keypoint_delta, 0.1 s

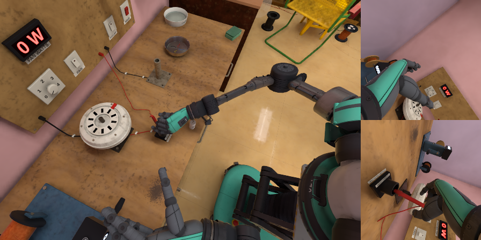R -76 634 310, -84 39 37, -40 0 -92, 30, tips 15 16 125, 15 78 126, 7 44 74, -10 40 66, -21 39 59. L -72 348 22, -59 -6 80, 80 -1 60, 96, tips 15 12 123, 21 -106 124, 4 -106 125, -13 -107 122, -28 -104 102. Camera 1558, 2 89 45, 100 -2 0

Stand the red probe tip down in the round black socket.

R520494491504500510496500491t500493500i500507500m500500500r500500500l500500500
